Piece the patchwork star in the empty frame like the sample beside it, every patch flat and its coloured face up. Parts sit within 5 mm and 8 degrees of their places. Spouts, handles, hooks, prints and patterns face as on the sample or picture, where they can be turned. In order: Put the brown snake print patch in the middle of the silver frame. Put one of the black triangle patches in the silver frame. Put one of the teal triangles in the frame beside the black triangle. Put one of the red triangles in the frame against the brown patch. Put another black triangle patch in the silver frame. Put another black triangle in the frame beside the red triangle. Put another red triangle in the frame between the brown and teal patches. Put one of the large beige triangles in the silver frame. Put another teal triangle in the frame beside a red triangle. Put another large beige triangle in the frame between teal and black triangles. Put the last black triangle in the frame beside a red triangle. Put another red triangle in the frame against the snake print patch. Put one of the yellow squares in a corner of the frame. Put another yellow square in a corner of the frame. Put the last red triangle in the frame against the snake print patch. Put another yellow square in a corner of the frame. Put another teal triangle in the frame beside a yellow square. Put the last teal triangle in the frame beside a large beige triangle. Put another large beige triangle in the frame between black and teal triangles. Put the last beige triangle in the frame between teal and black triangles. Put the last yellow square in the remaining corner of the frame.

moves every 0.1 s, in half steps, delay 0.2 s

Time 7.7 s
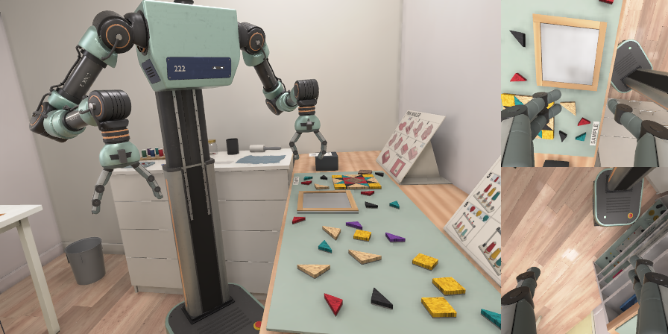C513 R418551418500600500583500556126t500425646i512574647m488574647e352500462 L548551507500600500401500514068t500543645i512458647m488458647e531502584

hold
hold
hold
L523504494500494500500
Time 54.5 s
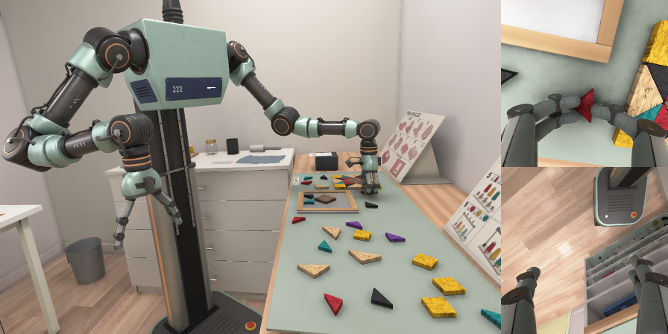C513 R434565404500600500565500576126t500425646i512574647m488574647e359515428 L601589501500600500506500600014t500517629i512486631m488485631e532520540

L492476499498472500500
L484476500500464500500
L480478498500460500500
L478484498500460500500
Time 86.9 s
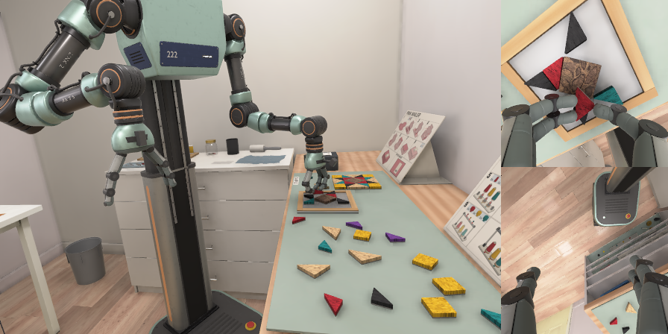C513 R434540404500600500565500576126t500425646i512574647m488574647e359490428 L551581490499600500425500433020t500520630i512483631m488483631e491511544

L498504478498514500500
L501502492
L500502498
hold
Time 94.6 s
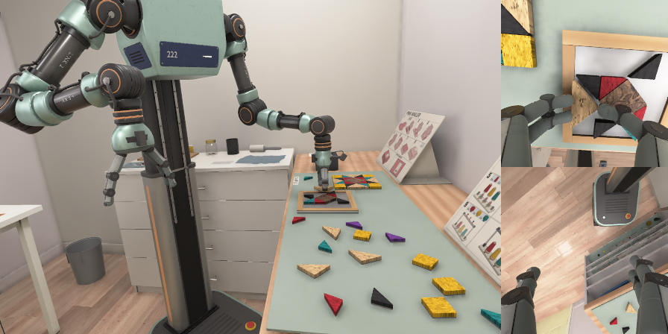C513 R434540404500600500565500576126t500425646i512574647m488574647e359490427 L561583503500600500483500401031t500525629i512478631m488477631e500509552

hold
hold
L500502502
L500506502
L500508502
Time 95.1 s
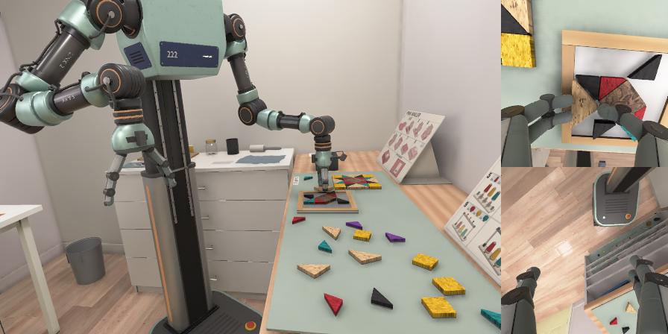C513 R434540404500600500565500576126t500425646i512574647m488574647e359490428 L561583503500600500483500401031t500525629i512478631m488477631e500509552

L500508502
L500508500
L500508500
L500504500
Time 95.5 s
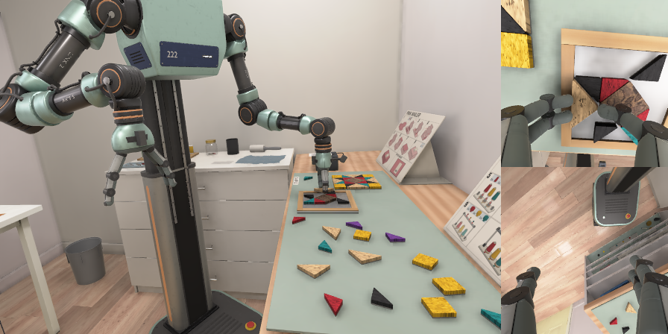C513 R434540404500600500565500576126t500425646i512574647m488574647e359490427 L561585503500600500483500401031t500525629i512478631m488477631e500509552

L500500502502500500500
Lt500498500i500501500m500501500
Lt500501500i500499500m500499500
Lt500503500i500498500m500498500
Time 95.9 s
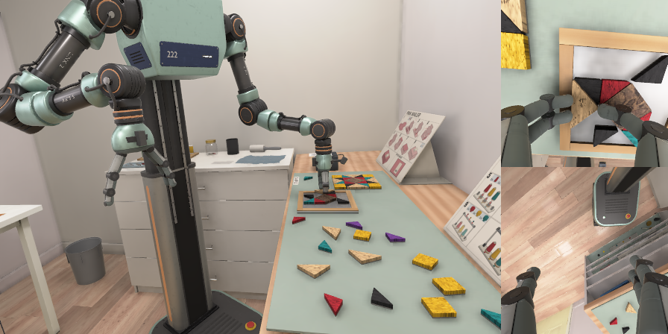C513 R434540404500600500565500576126t500425646i512574647m488574647e359490427 L561586503500600500483500401031t500525629i512478631m488477631e500509551

Lt500504500i500496500m500496500
Lt500502500i500496500
hold
L500496502
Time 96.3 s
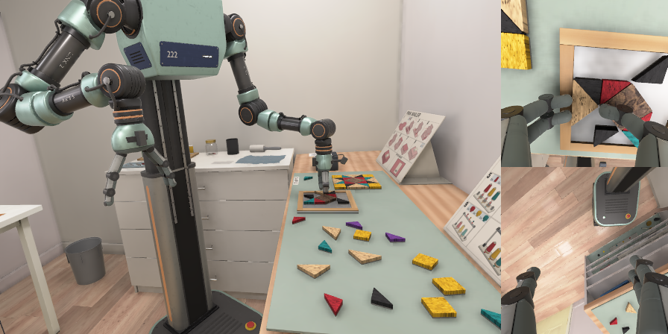C513 R434540404500600500565500576126t500425646i512574647m488574647e359490427 L562586503500600501483501401035t500528630i512476631m488475631e500509551

L500488502
L499482506498498502500t500493500i500505500m500505500
L497482528498492502500
L495488556500484500500t500494500i500505500m500505500
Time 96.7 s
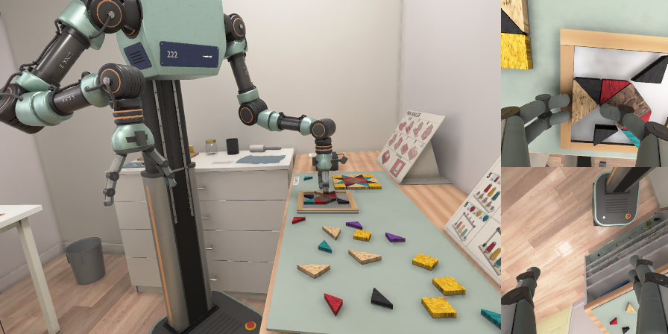C513 R434540404500600500565500576126t500425646i512574647m488574647e359490427 L562585503500600501483501401038t500528630i512473631m488473631e500509551

L492494584500476500500i500504500m500504500
L490496604500470500500
L489498613500468500500t500501499i500502499m500502499
L489500613500468500500t500499500i500501500m500501500
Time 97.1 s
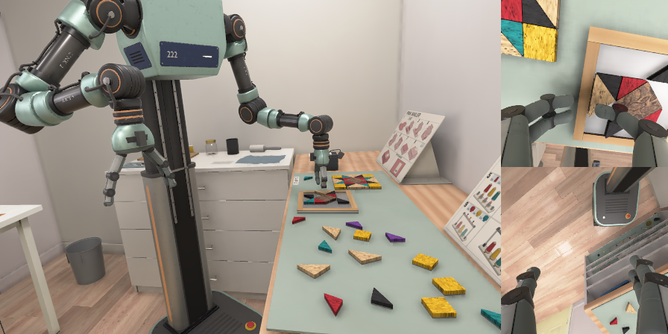C513 R434540404500600500565500576126t500425646i512574647m488574647e359490427 L561582513500600500494500400026t500521630i512479631m488479631e500507562

L491500612500470500500t500500499i500502499m500502499
L491498612500470500500t500501500i500500501m500500501
L489498609498470500500t500500501i500499500m500499500
L490500608500470500500t500500501i500499500m500499500
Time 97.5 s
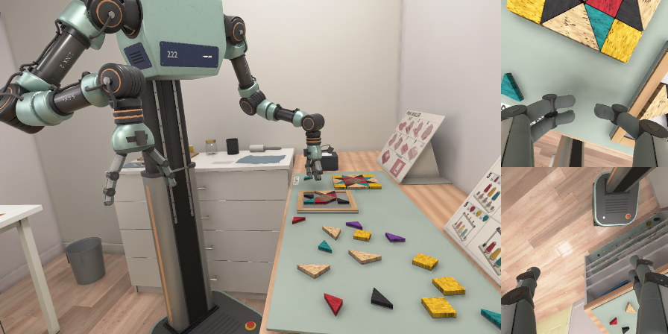C513 R434540404500600500565500576126t500425646i512574647m488574647e359490427 L559582537500600500517500401023t500521629i512481630m488481630e501498585

L491508594500472500500t500499500
L493514576500476500500
L495512548500486500500
L498506524500494500500
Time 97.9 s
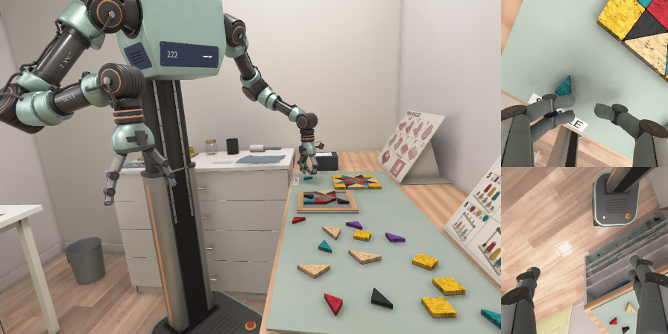C513 R434540404500600500565500576126t500425646i512574647m488574647e359490427 L557583556500600500535500406024t500521630i512480631m488480630e505483602

hold
hold
hold
hold
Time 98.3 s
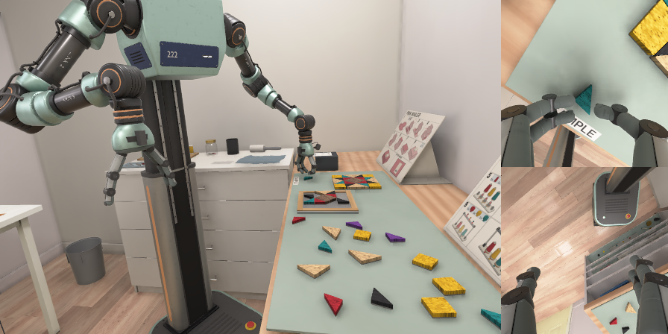C513 R434540404500600500565500576126t500425646i512574647m488574647e359490427 L556585565500600499544499410024t500521629i512480630m488480630e506479604

hold
L498500500
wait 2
L498498500
hold
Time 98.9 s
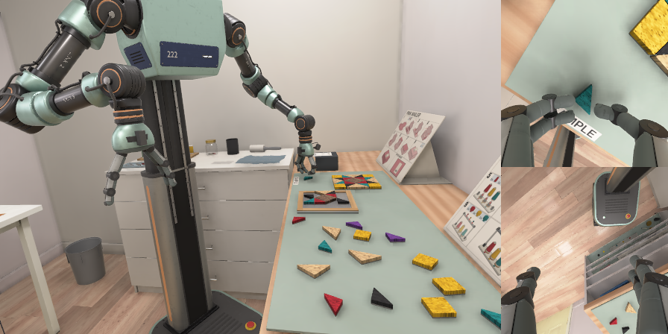C513 R434540404500600500565500576126t500425646i512574647m488574647e359490428 L556585565500600499544499410024t500521629i512480630m488480630e505480604

L498500500
L500508500
L500516500
L500520498502500500500
L500516498t500496500i500504500m500504500
L498508500t500495500i500505500m500505500
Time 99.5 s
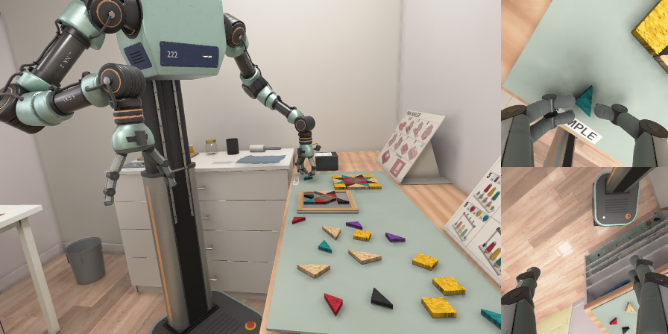C513 R434540404500600500565500576126t500425646i512574647m488574647e359490428 L556586565500600500544500410024t500521629i512480630m488480630e504482603

Li500505500m500505500
Lt500497500i500505500m500505500
Lt500497500i500505500m500505500
Lt500501500i500501500m500501500
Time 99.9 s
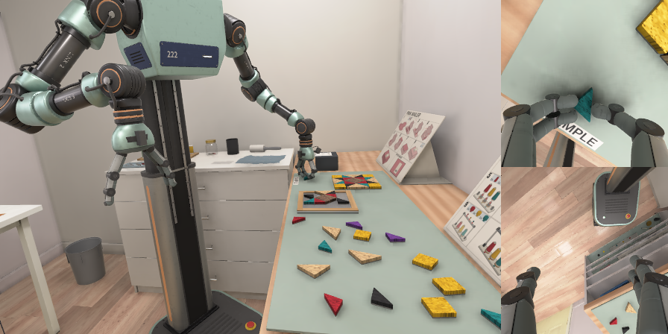C513 R434540404500600500565500576126t500425646i512574647m488574647e359490428 L556589565500600500544500410016t500517629i512484630m488484630e503484601

Lt500499498i500502498m500501498
Lt500497497i500503498m500503498
L500496500t500496497i500503498m500503498
L500492500
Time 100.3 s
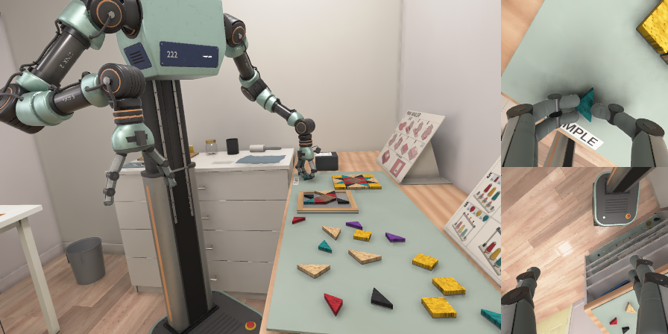C513 R434540404500600500565500576126t500425646i512574647m488574647e359490428 L556589565500600500544500410014t500517630i512486631m488486631e503484601

L498486500498498500500t500494497i500504498m500504498
L498482498
L501476492500498500500
L504474484500496500500
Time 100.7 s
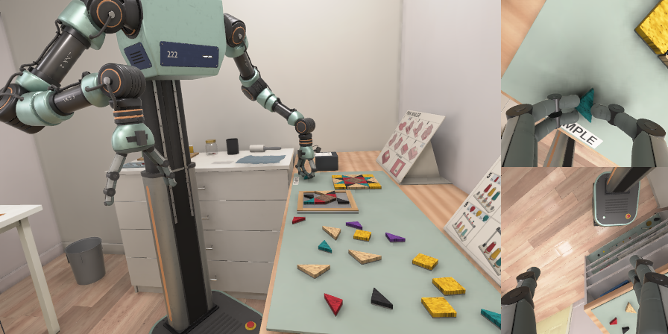C513 R434540404500600500565500576126t500425646i512574647m488574647e359490428 L556588565500600500544500410014t500517629i512486630m488486630e504483602

L507474469500496500500
L509478451500496500500
L515484429500496500500
L518492413500496500500
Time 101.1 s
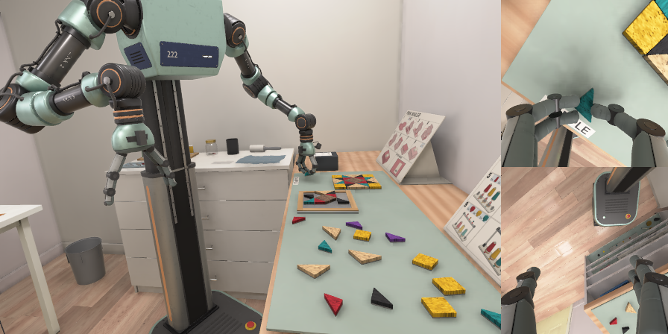C513 R434540404500600500565500576126t500425646i512574647m488574647e359490428 L557583561500600500546500411014t500517629i512486630m488486630e506481603

L519496405500496500500
L519498405500496500500
L519498405500496498500
L519500407500496498500
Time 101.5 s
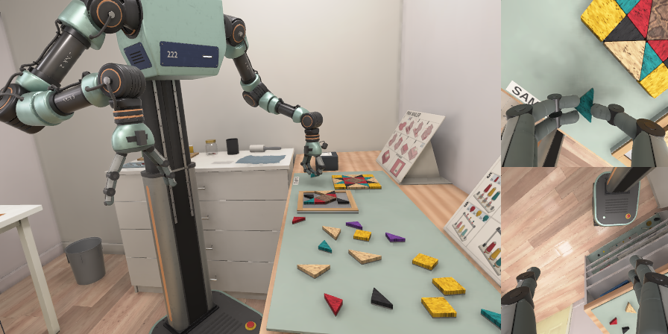C513 R434540404500600500565500576126t500425646i512574647m488574647e359490428 L560581547500600500549500413014t500517629i512486630m488486630e505492591

L519500407500496500500
L521498406500496500500
L521498408500496500500
L519498407500496500500
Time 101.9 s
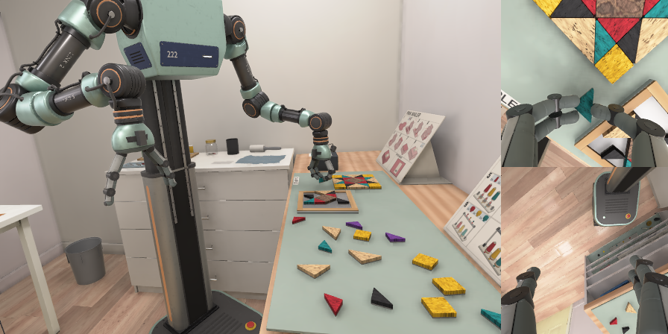C513 R434540404500600500565500576126t500425646i512574647m488574647e359490428 L565582527500600500551500414014t500517629i512486630m488486630e505503572

L519498411500496500500
L516498415500496498500
L513502431500496498500
L511504451500496500500
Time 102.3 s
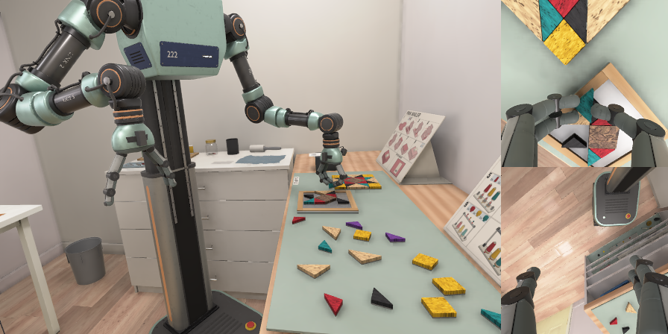C513 R434540404500600500565500576126t500425646i512574647m488574647e359490428 L569581507500600500554500416014t500517629i512486630m488486630e508507552

L507504471
L504502484
L500502496
hold
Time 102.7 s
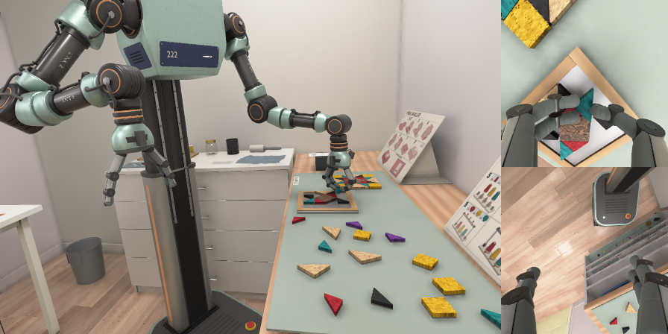C513 R434540404500600500565500576126t500425646i512574647m488574647e359490427 L572582494500600500556500417014t500517629i512486630m488486630e510507540

hold
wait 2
L500500502
L500500504
L500498504
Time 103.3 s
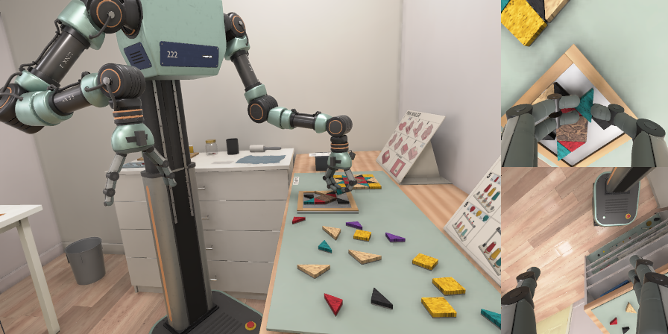C513 R434540404500600500565500576126t500425646i512574647m488574647e359490427 L572583492500600500556500417014t500517629i512486630m488486630e510507539

hold
hold
hold
L500502502
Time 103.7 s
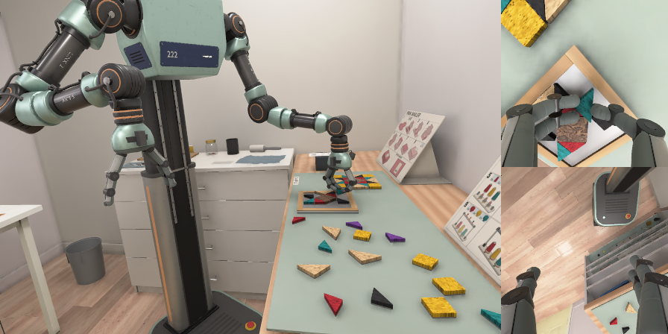C513 R434540404500600500565500576126t500425646i512574647m488574647e359490427 L573583493500600500556500417014t500517629i512486630m488486630e510507539

L500504504
L500506504
L498508504
L498508502
L498508502
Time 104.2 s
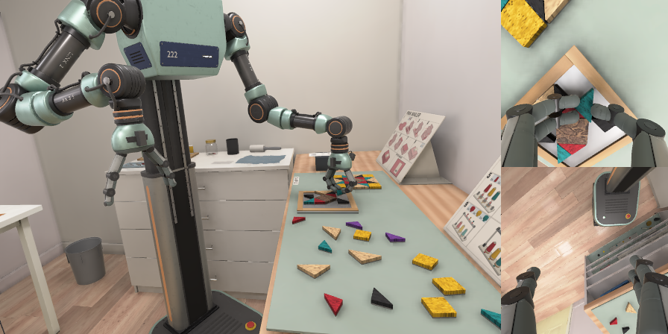C513 R434540404500600500565500576126t500425646i512574647m488574647e359490427 L573584493500600500556500417014t500517629i512486630m488486630e511507539

L498504502
Lt500496498m500503499
Lt500499500i500501500m500501500
L498496502t500501500i500499500m500499500
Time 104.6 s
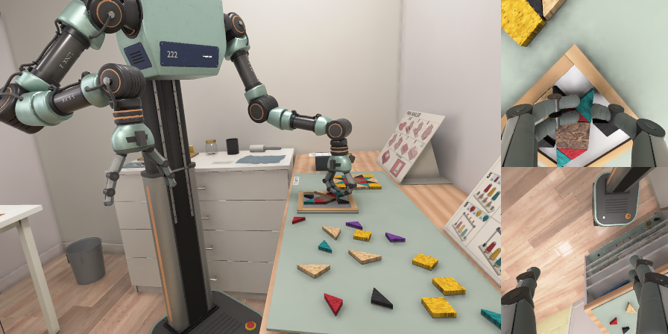C513 R434540404500600500565500576126t500425646i512574647m488574647e359490427 L572586493500600500556500417014t500517629i512486630m488486630e511507539

Lt500502500i500498500m500497500
Lt500504500i500496500m500496500
Lt500503500i500496500m500496500
Lt500501500
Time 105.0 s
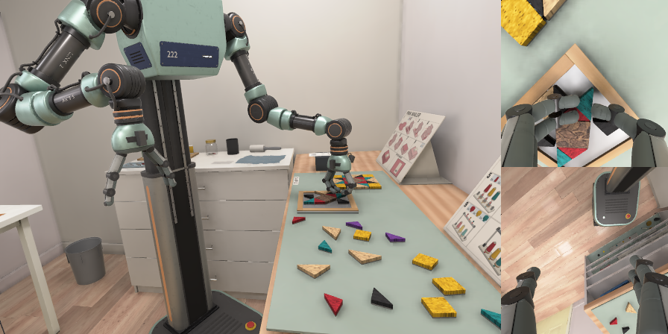C513 R434540404500600500565500576126t500425646i512574647m488574647e359490427 L572585493500600500556500417015t500518629i512485631m488485630e510507539

hold
hold
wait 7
R500498502t500504500i500496500m500496500 L500488502
R502500500t500512500i500488500m500488500 L498476504500502498500
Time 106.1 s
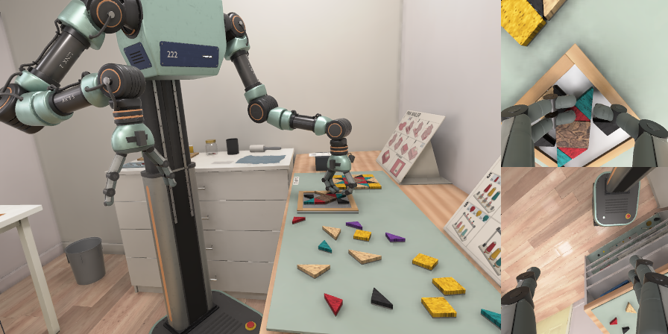C513 R434540404500600500565500576126t500425646i512574647m488574647e359490427 L572585493500600500556500417022t500520630i512481631m488481630e510507539

R504500500i500489500m500489500 L485464515500508498500
R504500500t500510499i500490499m500490499 L467454529500518500500
Rt500507499i500490499m500490499 L449438545500528500500
Rt500506500i500489500m500489500 L441428555500534500500
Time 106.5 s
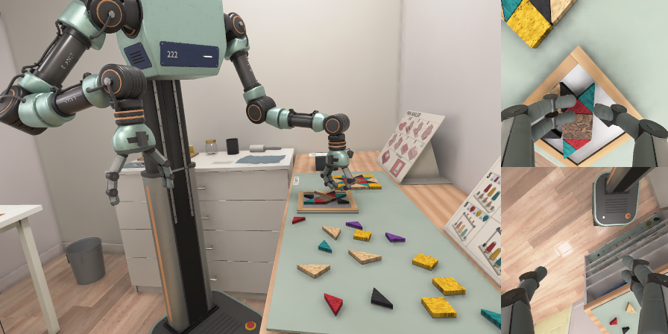C513 R435540403500600500565500576109t500436646i512562647m488562647e360491428 L570580495501600500553500415022t500520630i512481631m488481630e509507541

Rt500506500i500488500m500488500 L436422556500536502500
Rt500507500i500487497m500487497 L434420556500538502500
Rt500508500i500488493m500488493 L436420556500538502500
Rt500508500i500486485m500486485 L436422556500536502500
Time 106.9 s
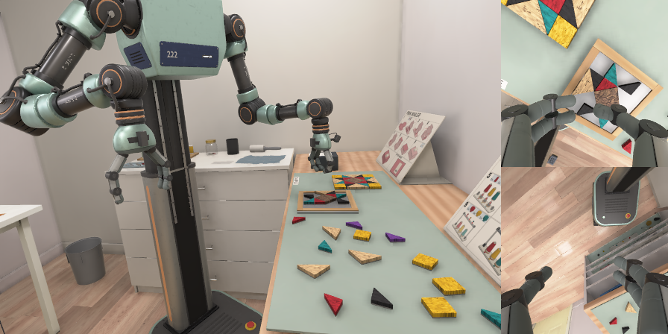C513 R435540403500600500565500576087t500444645i512548646m488548646e360492429 L558565505501600500530500405022t500520630i512481631m488481630e500508557

Rt500508498i500488487m500488487 L436420558500538502500
Rt500509494i500492492m500492492 L438424556500536500500
Rt500509490i500497497m500497497 L447436547500532502500
Rt500512487i500498499m500498499 L459452534500524502500
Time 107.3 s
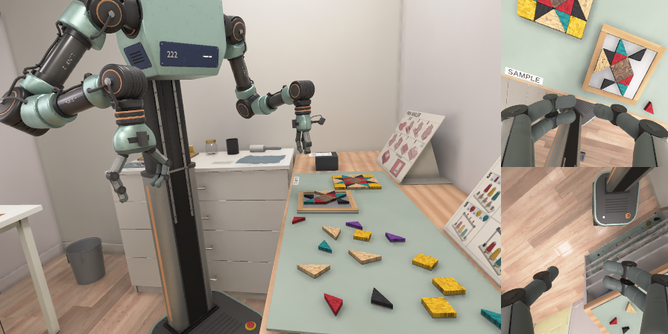C513 R435540403500600500565500576059t500455644i512531632m488531632e361492429 L545549517501600499504499400022t500520630i512481631m488481630e497503577

Rt500511491i500499500m500499500 L478474518
Rt500507500i500495499m500495499
Rt500494505i500499500m500499500 L500498500
Rt500498499i500501500m500501500
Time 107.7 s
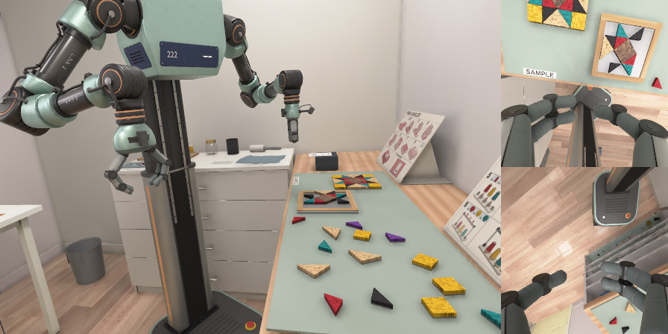C513 R435540404500600500565500576044t500468632i512528630m488528630e361492429 L538540523501600499490499401022t500520630i512481631m488481630e502491594

Rt500501495
Rt500504495
Rt500501499i500499500m500499500 B500500505
Rt500507497i500493498m500493498 B500498513
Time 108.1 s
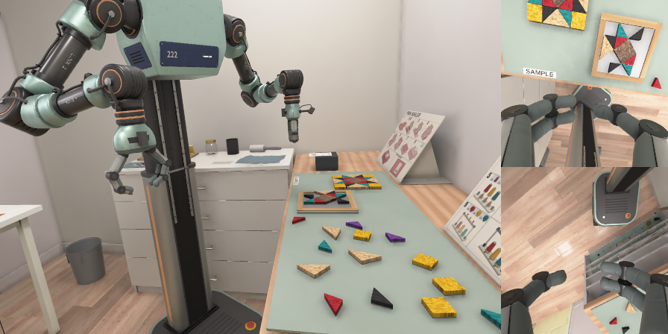C513 R435540403500600500565500576042t500468631i512528630m488528630e360492429 L538540523500600499490499400022t500520630i512481631m488481630e503491594

Rt500502499i500500501m500500501 B500497523
Ri500502501m500502501 B500496533
B500495542
B500493551
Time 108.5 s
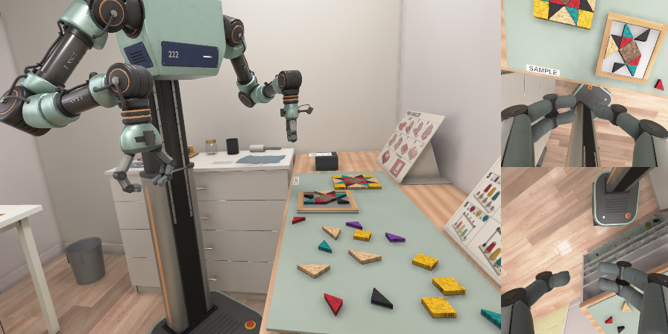C513 R440540403500600500562500579036t500472629i512525630m488525630e363492426 L537540527500600499495499400022t500520630i512481631m488481630e500491596

B501492558
B501492565
B501491570
B500490576
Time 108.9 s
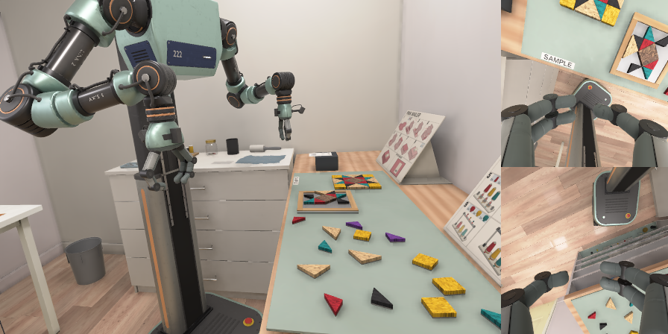C513 R454540403500600500549500587039t500471629i512528631m488528631e374492415 L531540541500600499510499401022t500520630i512481631m488481630e485491602

B501490580
B501490583
B501489585
B500489583
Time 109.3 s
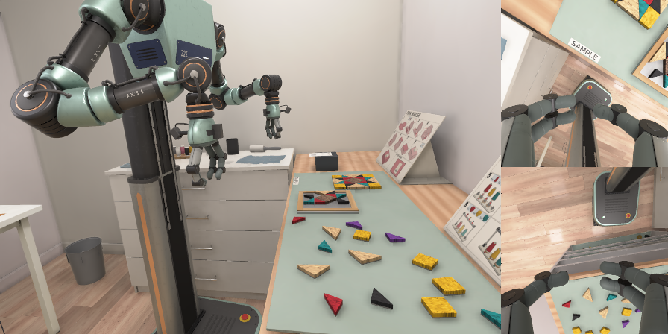C513 R472540406500600500531500595040t500471629i512528631m488528631e394492401 L522540556500600499529499404022t500520630i512481631m488481630e462491609

B501490582
B501490582
B501490580
B501490574
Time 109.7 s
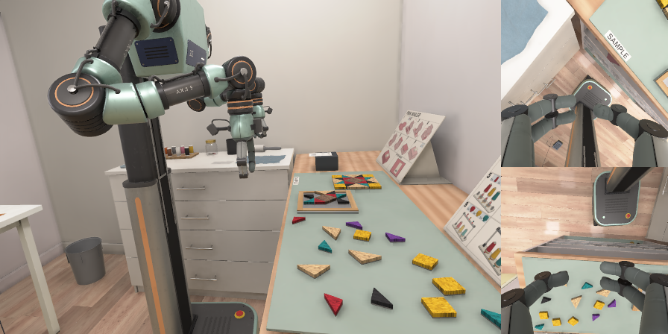C513 R494540416500600500507500600040t500471629i512528631m488528631e419492392 L505540573501600500552499414022t500520630i512481631m488481630e435491609

B501491570
B500492563
B500493557
B500494548
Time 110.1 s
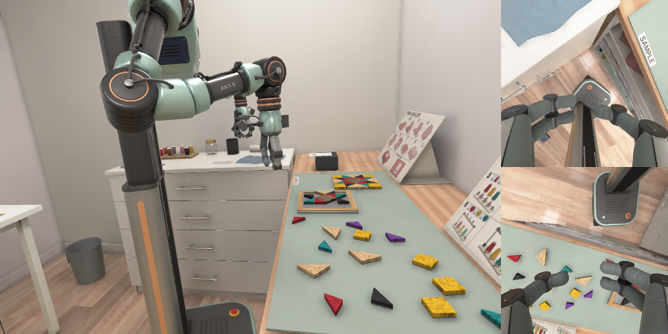C513 R511540428500600500485500599040t500471629i512528631m488528631e443492388 L488540584501600500569499428022t500520630i512481631m488481630e411491604

B500495540
B500496531
B500497522
B500499511
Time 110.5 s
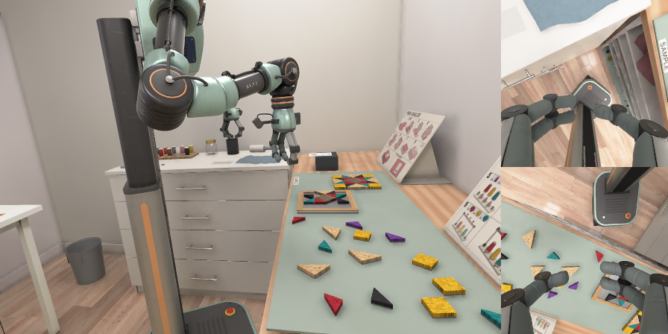C513 R521540439500600500470500595040t500471629i512528631m488528631e459492389 L473540590501600500580499440022t500520630i512481631m488481630e395491598

hold
R498498500
hold
hold
